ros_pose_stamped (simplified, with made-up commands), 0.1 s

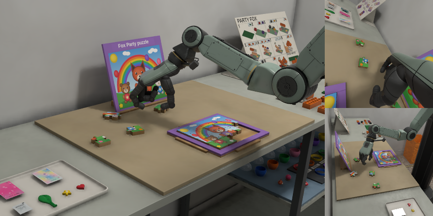R 695 -126 60, -1 1 -100, 93 37 0, 30, tips 22 23 129, 22 90 131, 8 52 90, -13 48 80. Base. Camera 236 1197 585, 29 -89 -35, -94 -33 6
pose: {position: {x: 0.6949, y: -0.1263, z: 0.0601}, orientation: {x: -0.563, y: -0.826, z: -0.002, w: 0.005}}
gripper: {position: 0.0298}
thumb: {thumb_x: 0.0219, thumb_y: 0.0226, thumb_z: 0.1289}
index: {index_x: 0.0217, index_y: 0.0905, index_z: 0.1307}
middle: {middle_x: 0.0083, middle_y: 0.0524, middle_z: 0.0895}
ring: {ring_x: -0.0133, ring_y: 0.0485, ring_z: 0.0798}
base: {forward: 0.0000, left: 0.0000, turn_left: 0.000}

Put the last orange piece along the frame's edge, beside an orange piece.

pose: {position: {x: 0.7492, y: -0.1088, z: 0.0580}, orientation: {x: -0.614, y: -0.789, z: -0.003, w: -0.002}}
gripper: {position: 0.0302}
thumb: {thumb_x: 0.0216, thumb_y: 0.0222, thumb_z: 0.1295}
middle: {middle_x: 0.0083, middle_y: 0.0525, middle_z: 0.0891}
ring: {ring_x: -0.0133, ring_y: 0.0488, ring_z: 0.0794}
